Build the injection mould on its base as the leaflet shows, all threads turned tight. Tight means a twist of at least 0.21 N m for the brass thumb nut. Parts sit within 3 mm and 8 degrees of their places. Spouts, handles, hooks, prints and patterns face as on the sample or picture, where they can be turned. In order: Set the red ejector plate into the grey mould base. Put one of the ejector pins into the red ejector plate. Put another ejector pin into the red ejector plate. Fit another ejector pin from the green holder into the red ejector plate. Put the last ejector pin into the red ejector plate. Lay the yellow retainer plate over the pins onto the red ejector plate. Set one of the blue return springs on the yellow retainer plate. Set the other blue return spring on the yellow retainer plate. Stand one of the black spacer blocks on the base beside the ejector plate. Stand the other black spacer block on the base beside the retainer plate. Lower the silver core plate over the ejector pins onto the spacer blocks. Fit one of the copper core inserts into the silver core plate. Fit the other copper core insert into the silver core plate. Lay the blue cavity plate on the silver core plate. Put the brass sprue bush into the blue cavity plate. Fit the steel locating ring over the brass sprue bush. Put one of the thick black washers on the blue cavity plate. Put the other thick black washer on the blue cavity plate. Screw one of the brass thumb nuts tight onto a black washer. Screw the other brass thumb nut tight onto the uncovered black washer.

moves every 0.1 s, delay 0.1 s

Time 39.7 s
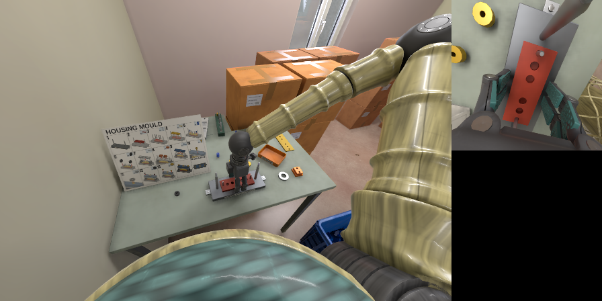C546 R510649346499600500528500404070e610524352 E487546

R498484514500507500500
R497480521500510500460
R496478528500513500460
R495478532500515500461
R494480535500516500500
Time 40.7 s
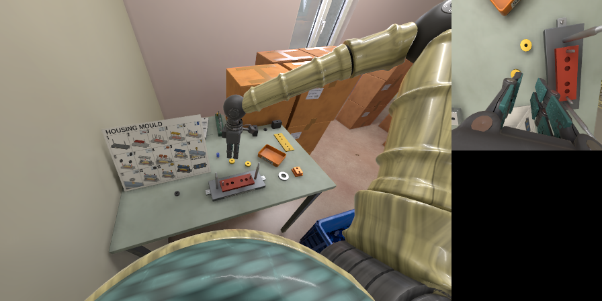C546 R505629378500600499478499402028e608516349 E487546

R492487542501516500500
R491488543501516499500
R490490543500516499500
R490492543500516500500
R490493544501516500500
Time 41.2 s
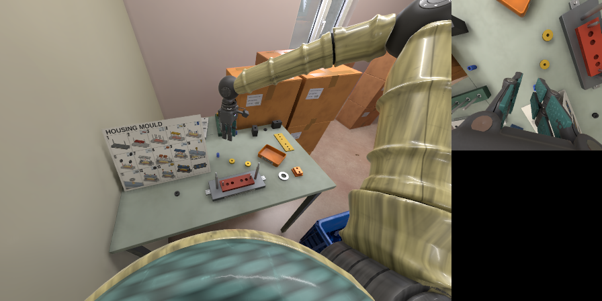C546 R501623399500600499452499413028e599515353 E487546

R490495544501517500500
R488497543501517500500
R489499541501516500500
R490502539501515500500
R492505534501513499500
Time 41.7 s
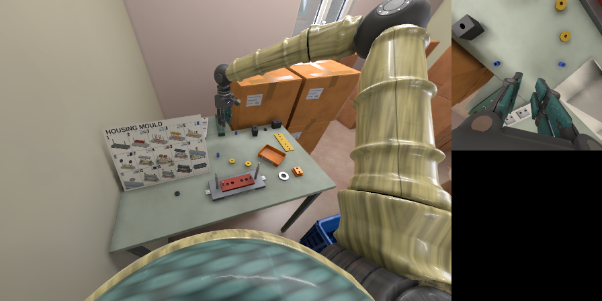C546 R494621425500600499425499434028e583519361 E487546

R494507527501511499500
R495507520501509500500
R497508513501506500500
R499508507
R500506502
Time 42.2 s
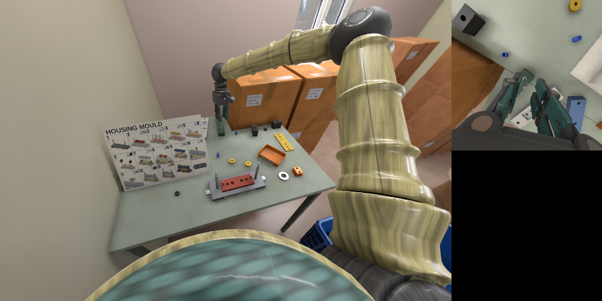C546 R491624437500600499415500448028e576523365 E487546

R500504500
hold
hold
hold
R499503499
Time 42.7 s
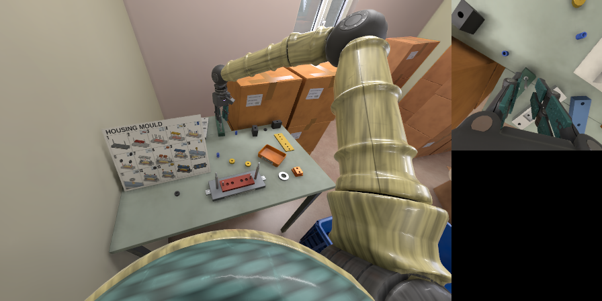C546 R491626438500600499415500448028e576523365 E487546

R499507498
R499513498500501500500
R499517499
R499517499
R499515499
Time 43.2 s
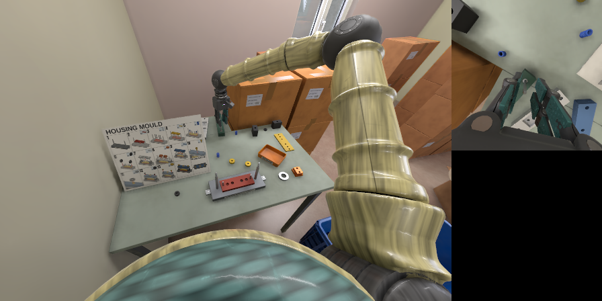C546 R491632437500600499414500449028e575525366 E487546

R499511499
R499507500
hold
R500500500
hold
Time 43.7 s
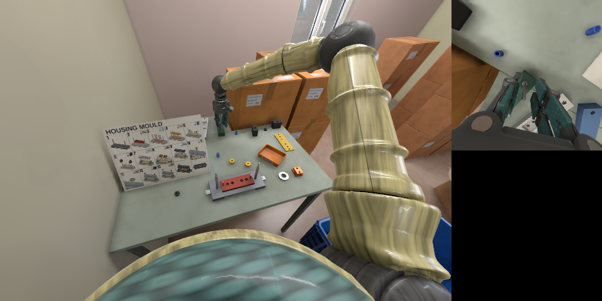C546 R491637437500600499414500449028e575528368 E487546

hold
R500499500500500500472
hold
hold
hold
hold
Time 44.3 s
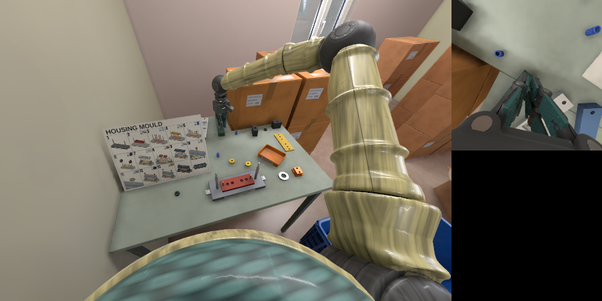C546 R491637437500600499414500449006e575528368 E487546

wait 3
R500497499
R500493497500499500500
R501488492500496500500
R504485484500494500500
R507483473500490500500
